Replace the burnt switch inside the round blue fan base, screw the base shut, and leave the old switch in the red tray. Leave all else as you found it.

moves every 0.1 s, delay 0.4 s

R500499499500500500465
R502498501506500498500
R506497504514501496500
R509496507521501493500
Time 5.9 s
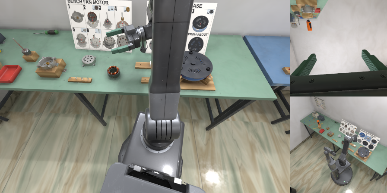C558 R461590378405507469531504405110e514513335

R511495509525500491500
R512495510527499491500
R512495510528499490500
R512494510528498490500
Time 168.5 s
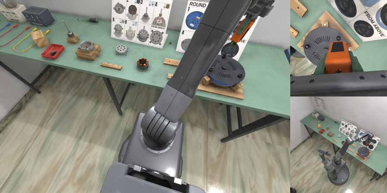C558 R622592400500600500583500556042e553523339

hold
hold
hold
hold
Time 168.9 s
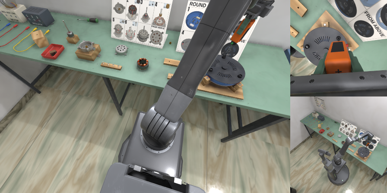C558 R622592400500600500583500556042e553523339

hold
hold
hold
hold
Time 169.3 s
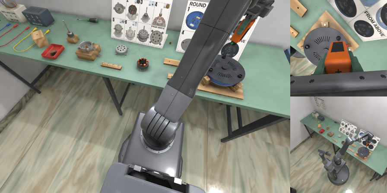C558 R622592400500600500583500556042e553523339

hold
hold
hold
hold
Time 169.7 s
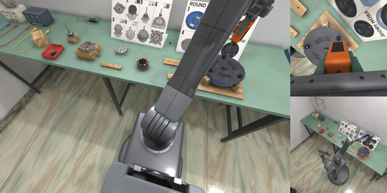C558 R622592400500600500583500556042e553523339

R499507499
hold
R499505500
R499506500
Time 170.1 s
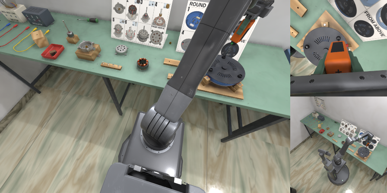C558 R622592400500600500583500556042e553523339

hold
hold
R499505500
hold
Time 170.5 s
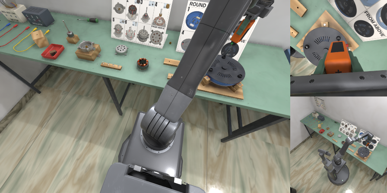C558 R622592400500600501583499556042e553523339

hold
hold
hold
hold
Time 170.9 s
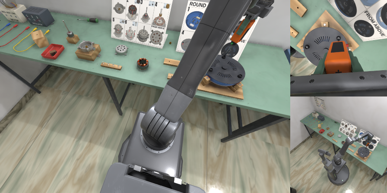C558 R622592400500600500583500555042e553523339

hold
R499505500
R499506500
hold
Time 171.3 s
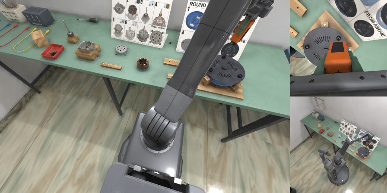C558 R622592400500600500583500555042e553523339

hold
hold
hold
hold
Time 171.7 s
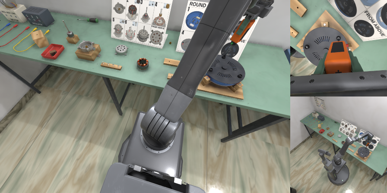C558 R622592400501600500583499555041e553523339

hold
hold
R499505500
hold
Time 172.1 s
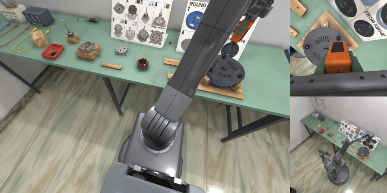C558 R622592400500600500583499555042e553523339

hold
hold
hold
R499495500
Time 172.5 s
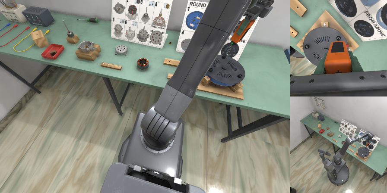C558 R622592400501600500583499555042e553523339

R499485499
R496474496
R491470490
R478478478
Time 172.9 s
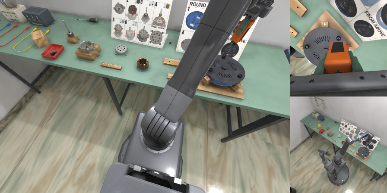C558 R622592400500600500583500556042e553523339

R466488468
R460492462
R460494461
R461495462499500500500
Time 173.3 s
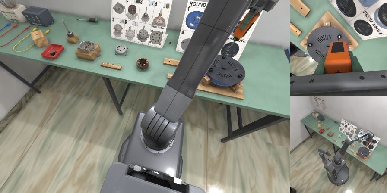C558 R620584398500600500583500555042e551521336

R464497465
R474505476
R487512488
R496510496
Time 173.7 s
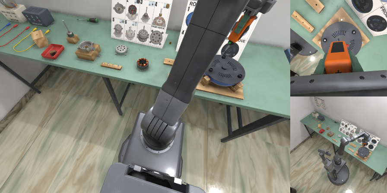C558 R605581383500600500583499555042e537510321

hold
hold
hold
hold
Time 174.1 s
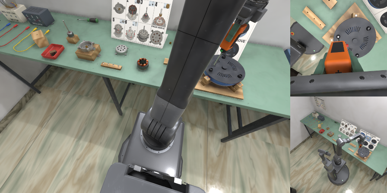C558 R594584373501600500583500555042e528506310

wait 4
R500504499
R500508499
R499509499
R499508499
R499507500
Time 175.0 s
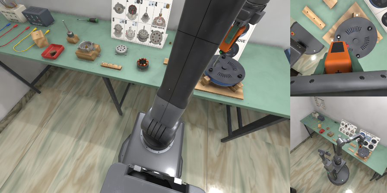C558 R594585373500600500583500555042e528506310

R499505500
R499504499
R499504499
hold
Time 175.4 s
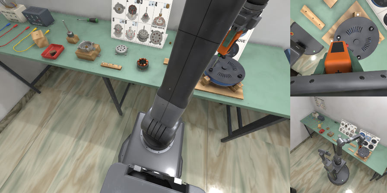C558 R594589373500600499583500555042e529507311

hold
hold
R499504499
R499505499
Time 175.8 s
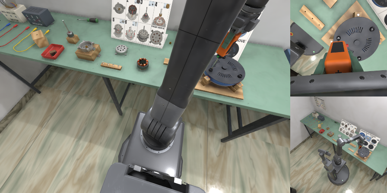C558 R594591373500600500583500555042e529507312

R500505499
hold
R500506500
hold
hold
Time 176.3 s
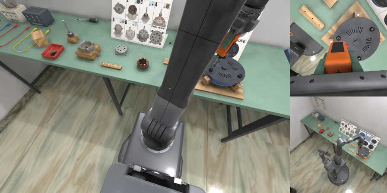C558 R594591373500600500583499555042e529507312

hold
R499506499
R499507499
hold
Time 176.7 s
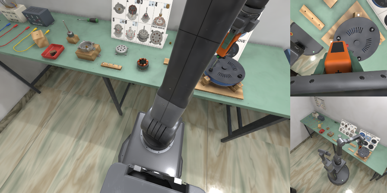C558 R594591373500600500583500556042e530507312

R500507500
hold
hold
hold
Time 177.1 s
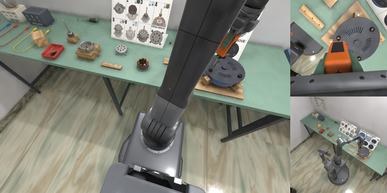C558 R594591373501600500583499556042e529507312

hold
R499507500
hold
hold
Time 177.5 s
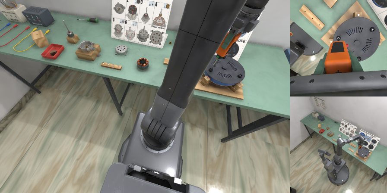C558 R594591373500600500583500556042e530507312

hold
R500508499
hold
hold
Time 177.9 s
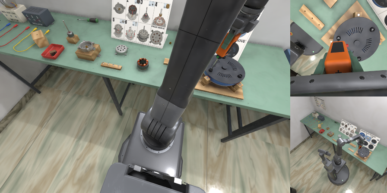C558 R594592373501600500583500556042e530507312

hold
hold
hold
hold
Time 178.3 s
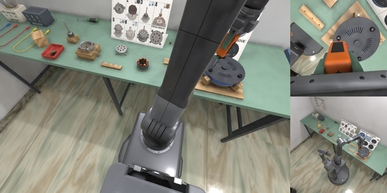C558 R594592373500600500583500556042e530507312

hold
R500507500
hold
R499507500
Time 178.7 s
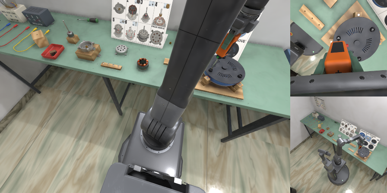C558 R594592373500600500583500556042e530507312

hold
hold
hold
hold
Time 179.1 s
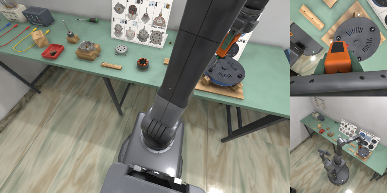C558 R594592373500600500583500556042e530507312

hold
hold
hold
hold
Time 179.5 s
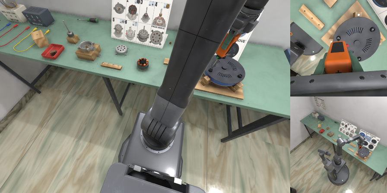C558 R594592373501600500583500556042e530507312

hold
hold
hold
hold
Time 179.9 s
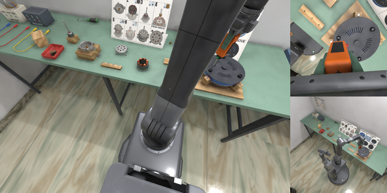C558 R594592373501600500583500556042e530507312

hold
hold
hold
hold
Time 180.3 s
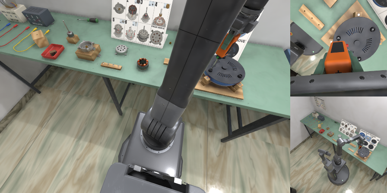C558 R594592373501600500583500556042e530507312

hold
hold
hold
R500506500
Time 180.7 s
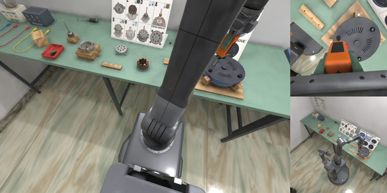C558 R594592373501600500583500556042e530507312

hold
R499507499
hold
hold
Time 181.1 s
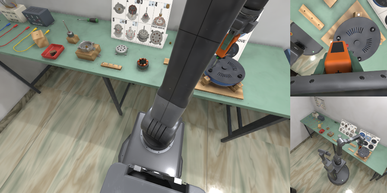C558 R594593373501600500583500556042e530507312

hold
hold
R500507500
hold
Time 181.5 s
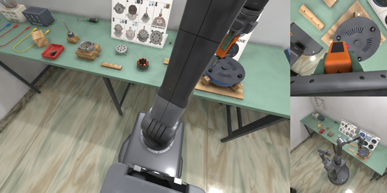C558 R594593373501600500583499555042e530507312

hold
hold
R499507500
R499507500
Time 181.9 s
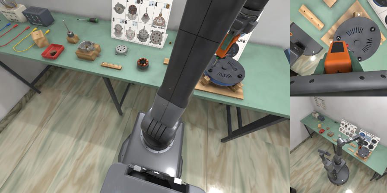C558 R594593373500600500583500555042e530507312

hold
hold
R500507500
hold
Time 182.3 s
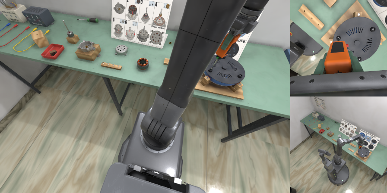C558 R594593373501600500583500556042e530507312

hold
R499506500
hold
hold
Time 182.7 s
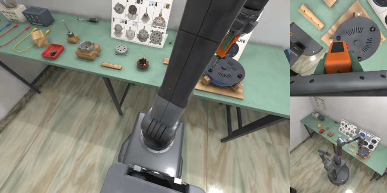C558 R594593373501600500583500555042e530507312

hold
hold
hold
hold
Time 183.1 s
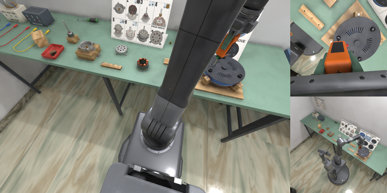C558 R594593373501600500583500555042e530507312

hold
hold
hold
hold
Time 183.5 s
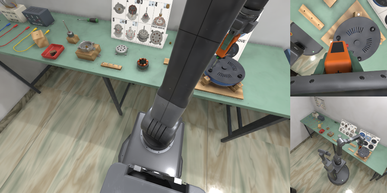C558 R594593373501600500583499555042e530507312

hold
hold
hold
hold
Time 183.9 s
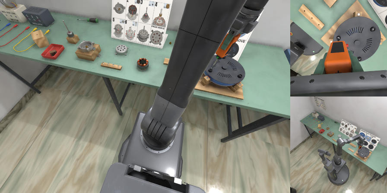C558 R594593373501600500583500555042e530507312

hold
hold
hold
hold
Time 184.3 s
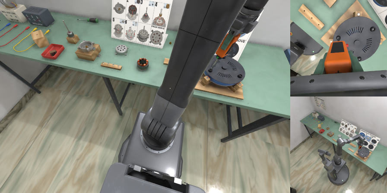C558 R594593373501600500583499555042e530507312

hold
hold
hold
hold
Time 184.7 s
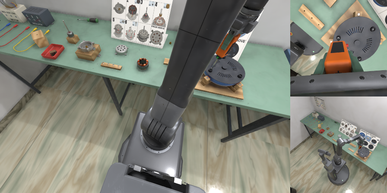C558 R594593373501600500583500555042e530507312

hold
hold
hold
hold
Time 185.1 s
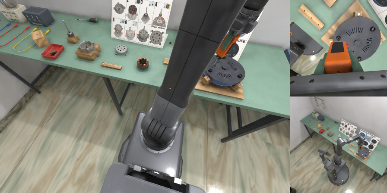C558 R594593373501600500583500555042e530507312

hold
hold
hold
hold
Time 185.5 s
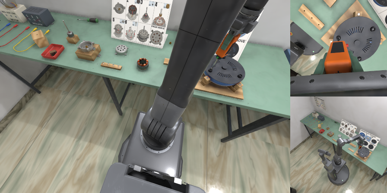C558 R594593373501600500583500555042e530507312

hold
hold
hold
hold
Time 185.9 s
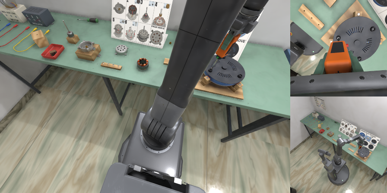C558 R594593373501600500583499555042e530507312

hold
hold
hold
hold
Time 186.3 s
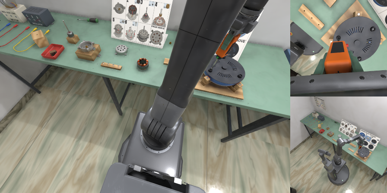C558 R594593373501600500583500555042e530507312

hold
hold
hold
hold
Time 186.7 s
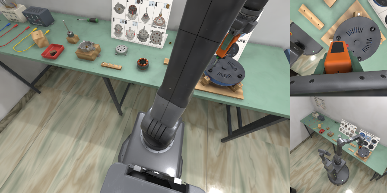C558 R594593373501600500583500555042e530507312

hold
hold
hold
hold
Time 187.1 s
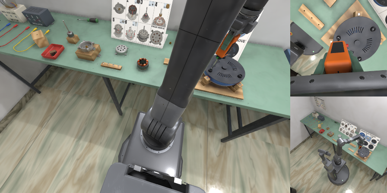C558 R594593373501600499583500556042e530507312

hold
hold
hold
hold
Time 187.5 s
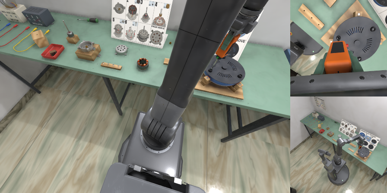C558 R594593373501600499583500556042e530507312

hold
R499494500
R499483500
R495472501502500500500
